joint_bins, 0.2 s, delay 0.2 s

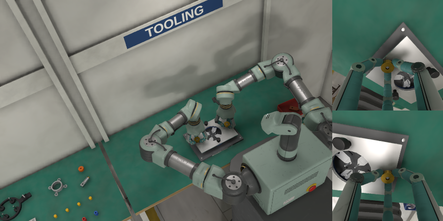R joints 102 15 -110 99 -106 86 -12, 469 -23 55, 0 0 -100, -37 -93 1, 24, tips 0 -20 146, 17 10 146, -17 11 146. L joints 95 36 -100 109 -119 99 24, 470 152 55, 0 0 -100, 95 -31 0, 24, tips 0 20 146, 17 -10 146, -17 -10 146. Torso joints 283. Base. Camera -482 547 1535, 62 -18 -76, -45 -88 -16

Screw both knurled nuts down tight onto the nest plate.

124 129 133 127 124 134 186 17 128 128 128 128 129 128 128 127 128 133 127 121 128 133 122 69 17 128 128 128 128 128 128 128 128 128 128 128 128 128
